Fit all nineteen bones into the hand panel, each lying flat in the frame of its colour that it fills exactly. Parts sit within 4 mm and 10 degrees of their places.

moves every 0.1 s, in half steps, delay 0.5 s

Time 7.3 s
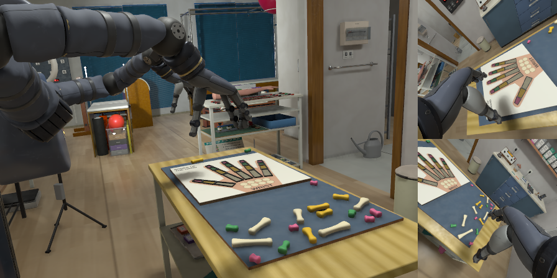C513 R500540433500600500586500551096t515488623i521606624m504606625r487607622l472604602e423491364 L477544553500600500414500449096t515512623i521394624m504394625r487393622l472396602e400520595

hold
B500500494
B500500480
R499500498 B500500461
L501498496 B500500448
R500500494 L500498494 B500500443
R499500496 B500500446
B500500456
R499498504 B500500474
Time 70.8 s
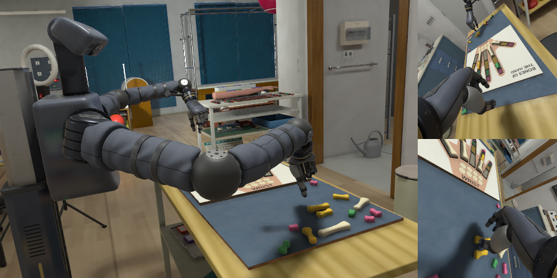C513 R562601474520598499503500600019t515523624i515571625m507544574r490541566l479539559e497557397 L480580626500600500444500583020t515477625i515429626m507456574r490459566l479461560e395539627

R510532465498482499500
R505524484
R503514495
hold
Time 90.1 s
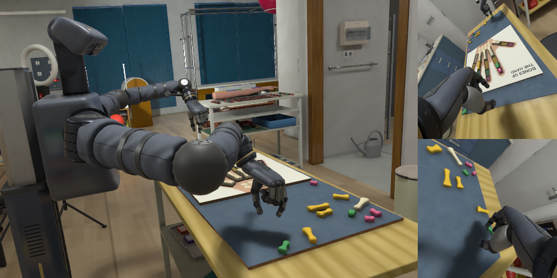C513 R532602443492599485590500456019t515523624i515571625m507543574r490540566l478539559e488548383 L480580626500600500444500583020t515477625i515429626m507456574r490459566l479461560e395539627

R500504500
hold
hold
hold
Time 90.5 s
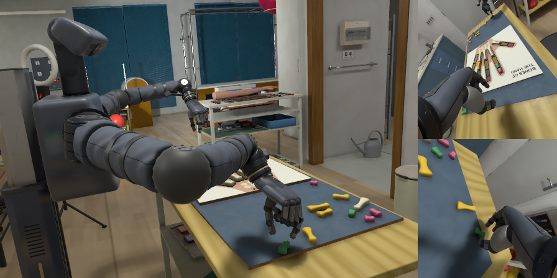C513 R535608431489598483586500448019t515523624i515571625m507543574r490540566l478539559e484548379 L480580626500600500444500583020t515477625i515429626m507456574r490459566l479461560e395539627

hold
R500514500t500505500i500495500
R499526498
R499524498t500505500i500495500
R500516500t500505500i500494500
Rt500505500i500494500
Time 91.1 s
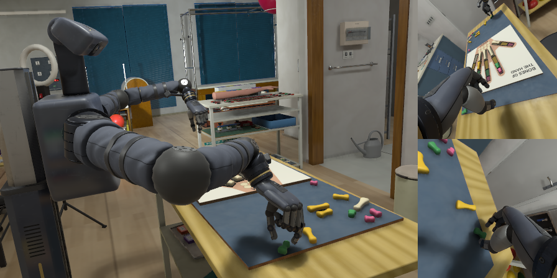C513 R536609430490598483586500448019t515523624i515571625m507543574r490540566l478539559e484549379 L480580626500600500444500583020t515477625i515429626m507456574r490459566l479461560e395539627

Rt500504500i501494500
Rt500505500i501494500
Rt500505500i501494500
Rt500501500i500497500
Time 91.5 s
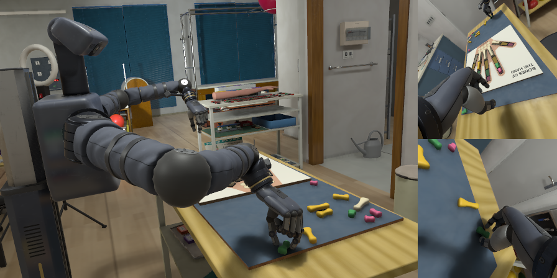C513 R535613430490598483586500448012t515528624i515566626m507543574r490540566l478539559e484550380 L480580626500600500444500583020t515477625i515429626m507456574r490459566l479461560e395539627

R500498500t500504498i500495498
R500488500t501509497i502490496m500500497r500500497l501500498
R500472500t501513496i502489495
R500454500m500500497r500500497l501501497
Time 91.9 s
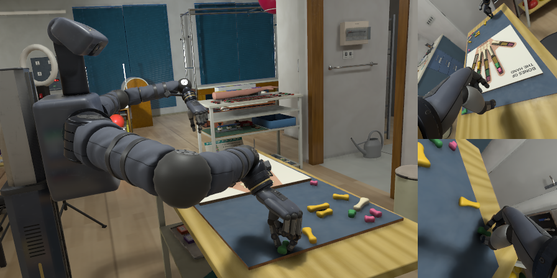C513 R535614430490598483586500448004t515533625i516559626m507543574r490540566l478539559e484550380 L480580626500600500444500583020t515477625i515429626m507456574r490459566l479461560e395539627

R500444500i501489496m500500497r500500497
R500448500m500500497r500500497l501500498
R500462500m500500497r500500497l500500498
R500480500
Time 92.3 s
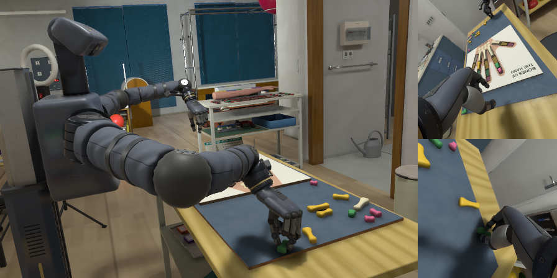C513 R535612430490598483586500448002t515533624i516557625m507543572r490540564l479539558e484549379 L480580626500600500444500583020t515477625i515429626m507456574r490459566l479461560e395539627

Rm500500497r500500497l500500498
hold
R500500500m500500497r500501497l500501498
B500500501
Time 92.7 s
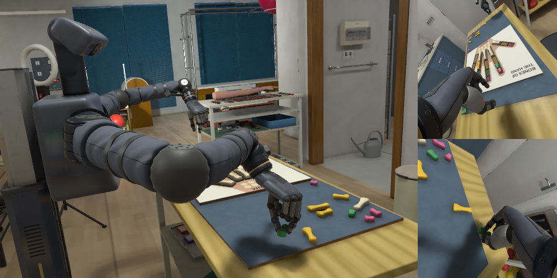C513 R536601430490598483586500448002t515534624i516557625m507544569r490540561l479540555e484547379 L480580626500600500444500583020t515477625i515429626m507456574r490459566l479461560e395539627

Rm500501498l500501498 B500500510
B500500526
R499498502500498500500m500501498r499501499l500501499 L497500503 B500500543
R499498504 B500500556
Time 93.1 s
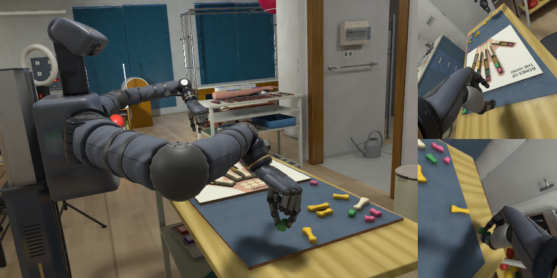C513 R535599430490598483586500448002t515533624i516557625m507544566r490540558l479540553e484547379 L480580626500600500444500583020t515477625i515429626m507456574r490459566l479461560e395539627

B500500563
R501500502 L498500501 B500500563
R500500500 B500500558
B500500548
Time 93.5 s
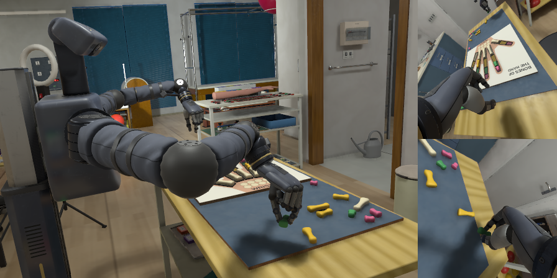C513 R539600441491598483589500455003t515533624i516557625m507545563r490541556l478541551e491547385 L470580632500600500439500579020t515477625i515429626m507456574r490459566l479461560e384539627

R499500498 B500500534
L503500497 B500500517
R501500496
L506498498
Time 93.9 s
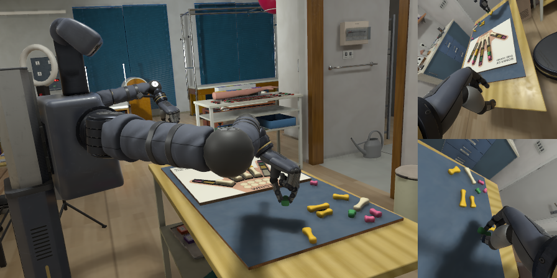C513 R545599470494598481596500473003t515533624i516557625m507545563r490542556l478542551e508547406 L440580645500600500425500566020t515477625i515429626m507456574r490459566l479461560e358539623

L502498499
R500500500
hold
hold
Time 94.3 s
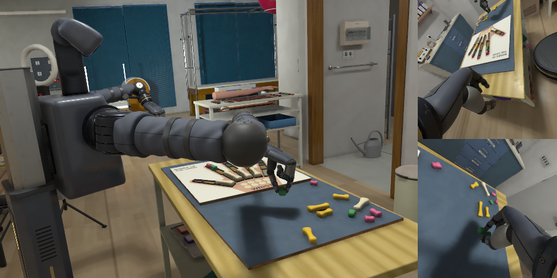C513 R546599480496598480598500479003t515533624i516557625m507545563r490542556l478542551e513547414 L430580647500600500421500561020t515477625i515429626m507456574r490459566l479461560e349539621

R497500511500498500500
R490500528500496500500
R481502554500492500500
R476504578500490500500
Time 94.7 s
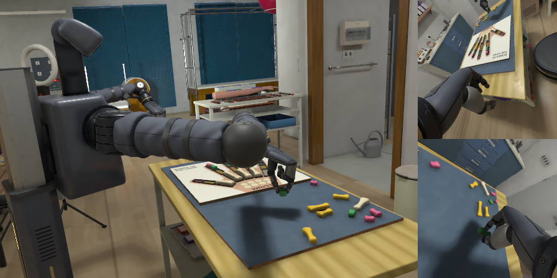C513 R546599479496598481598500479003t515533624i516557625m507545563r490542556l478542551e513547414 L430580647500600500421500561020t515477625i515429626m507456574r490459566l479461560e349539621

R469504597500488500500
R464504609500484500500e527506603
R464504614500484500500e522502606
R464502614500484500500
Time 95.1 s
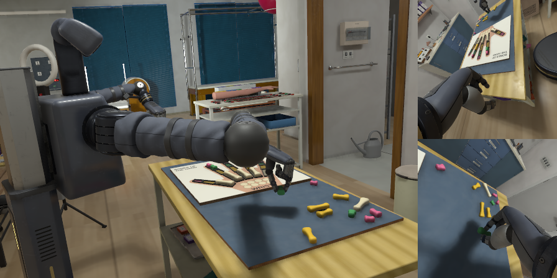C513 R544600486496598481598500483003t515533624i516557625m507545563r490542556l478542551e516547419 L430580647500600500421500561020t515477625i515429626m507456574r490459566l479461560e349539621

R464500614502484499500
R464500614502484499500
R464500614500484500500e490502605
R464500614500484500500e484496603
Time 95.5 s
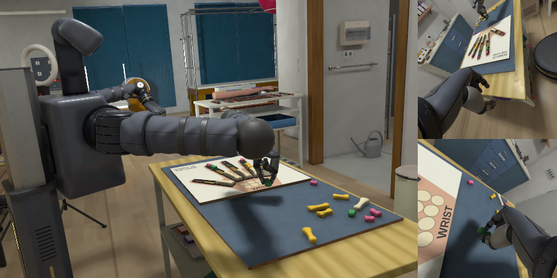C513 R537601509498598480600500493003t515533624i516557625m507545563r490542556l478542551e522549440 L430580647500600500421500561020t515477625i515429626m507456574r490459566l479461560e349539621

R464500614502484499500e477496597
R463500612502484499500e470498595
R463498612502484499500e464498593
R464498614502482499500e457498591
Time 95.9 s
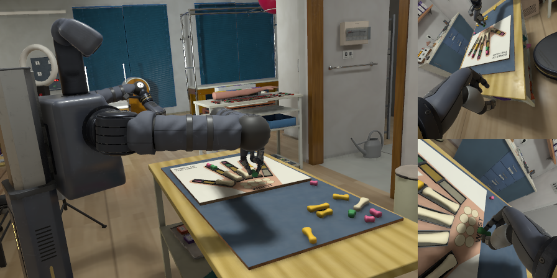C513 R529601535501598480600500506003t515534624i516557625m507545563r490542556l478542551e522551464 L430580647500600500421500561020t515477625i515429626m507456574r490459566l479461560e349539621

R464500614502482499500e448500591
R465504611502484499500e440498592
R468506600502486499500
R474508585501488498500
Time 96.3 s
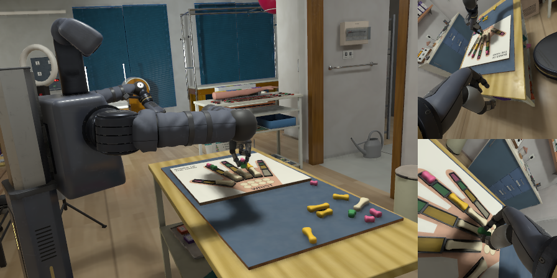C513 R522601560503598480598501518003t515534624i516557625m507545563r490542556l478542551e515550487 L430580647500600500421500561020t515477625i515429626m507456574r490459566l479461560e349539621

R483512560502492499500
R490514535502494499500
R496512514
R501510504
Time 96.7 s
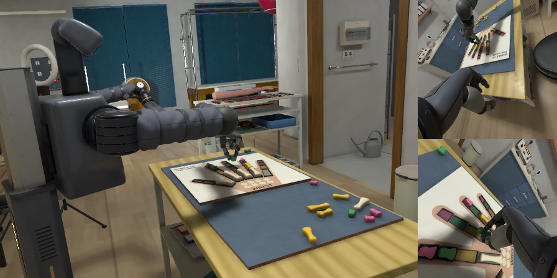C513 R514602584505598481596501530003t515534624i516557625m507545563r490542556l478542551e503549506 L430580647500600500421500561020t515477625i515429626m507456574r490459566l479461560e349539621

R502506499t502512496i502489497r500501500
hold
hold
hold
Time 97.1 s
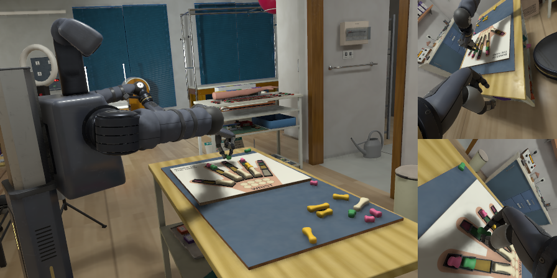C513 R512604594507598481594500534003t515534624i516557625m507545563r490542556l478542551e496551514 L430580647500600500421500561020t515477625i515429626m507456574r490459566l479461560e349539621

hold
R503510497502504501500
R505520496502506501500
R503522497
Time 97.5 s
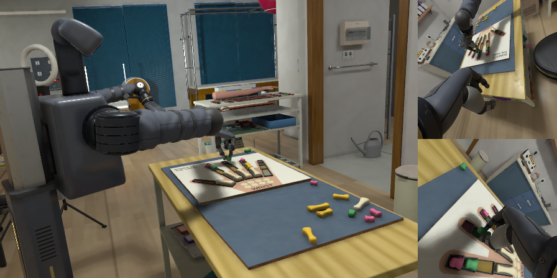C513 R512605594507598482594500534002t515534624i516558626m507545562r490543556l478542551e496552514 L430580647500600500421500561020t515477625i515429626m507456574r490459566l479461560e349539621

R500518500500502500500
R498512501
R500506500
hold
